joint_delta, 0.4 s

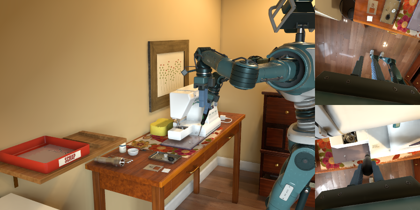R joints 82 35 -98 98 -116 73 -115, 522 -144 945, 31 -3 -95, 5 -100 5, 25. L joints 92 77 -80 123 97 -99 46, 358 328 1095, 1 0 -100, 1 -100 0, 24. Torso joints 469. Base. Camera -138 1598 1382, 48 -85 -21, -87 -49 -2

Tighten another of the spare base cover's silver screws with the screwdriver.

R442506572500468537979475 L500499500499500500500501
